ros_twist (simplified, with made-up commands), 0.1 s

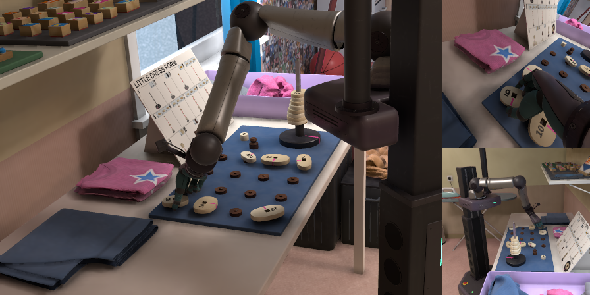R 344 445 31, 16 37 -92, 92 -39 0, 30, tips 15 15 124, 15 77 126, 6 44 74, -10 41 66, -21 39 59. Base. Camera -1131 863 783, 87 -33 -37, -38 -92 -7

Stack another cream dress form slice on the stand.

twist: {linear: {x: 0.000, y: 0.000, z: 0.000}, angular: {x: 0.00, y: 0.00, z: 0.00}}
gripper: {position: 0.015}
thumb: {thumb_x: 0.000, thumb_y: 0.000, thumb_z: 0.000}
index: {index_x: 0.000, index_y: 0.000, index_z: 0.000}
middle: {middle_x: 0.000, middle_y: 0.000, middle_z: 0.000}
ring: {ring_x: 0.000, ring_y: 0.000, ring_z: 0.000}
little: {little_x: 0.010, little_y: 0.000, little_z: -0.010}
cmd_vel: {linear: {x: 0.000, y: 0.000}, angular: {z: 0.00}}
